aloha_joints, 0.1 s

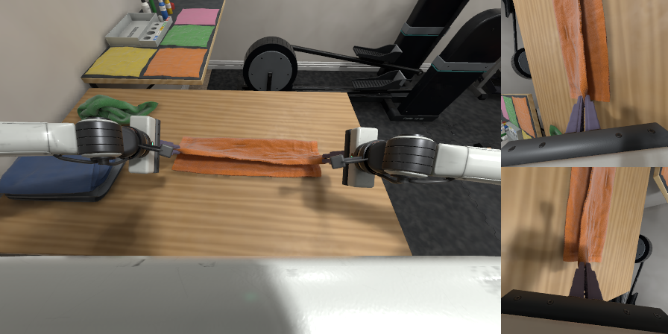R joints 79 66 -104 130 -144 60 -7, 465 -233 870, 57 9 -82, 82 -5 57, 3. L joints 99 59 -124 123 -139 51 -8, 498 236 871, 56 -9 -82, -82 5 -56, 4. Torso joints 374. Base. Head 0 57. Camera 140 0 1329, 54 0 -84, 0 -100 0
[1.725, 1.023, -2.172, 2.152, -2.427, 0.893, -0.138, 0.03, 1.385, 1.150, -1.822, 2.276, -2.516, 1.042, -0.129, 0.02, 0.374, 0.000, 0.000, 0.000, 0.000, 1.000]

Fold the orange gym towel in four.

[1.642, 1.072, -2.139, 2.180, -2.511, 0.883, -0.125, 0.01, 1.341, 1.163, -1.839, 2.298, -2.585, 1.028, -0.096, 0.05, 0.373, 0.000, 0.000, 0.000, -0.001, 1.000]
